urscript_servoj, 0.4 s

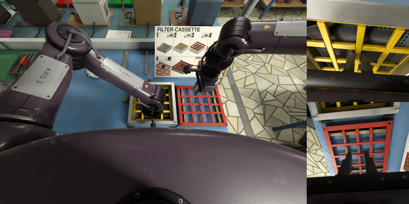R joints 116 50 -124 121 -70 7 68, 404 -211 182, 0 0 -100, 100 0 0, 26. L joints 87 3 -125 109 -64 -38 16, 377 7 35, 43 0 -90, 0 100 0, 11. Torso joints 839. Base. Camera 117 -1 667, 42 0 -91, 1 -100 0
servoj([2.0330, 0.8666, -2.1707, 2.1206, -1.2144, 0.1260, 1.1835]) # right
rq_move(194) # right
servoj([1.5207, 0.0495, -2.1847, 1.9031, -1.1211, -0.6698, 0.2854]) # left
rq_move(229) # left
set_torso([0.839])
set_base([0.000, 0.000, 0.0000])

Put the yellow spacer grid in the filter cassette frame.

servoj([2.0340, 0.8670, -2.1702, 2.1217, -1.2152, 0.1265, 1.1841]) # right
servoj([1.5177, 0.0480, -2.1875, 1.9017, -1.1192, -0.6716, 0.2849]) # left
rq_move(171) # left
set_base([0.000, 0.000, 0.0001])
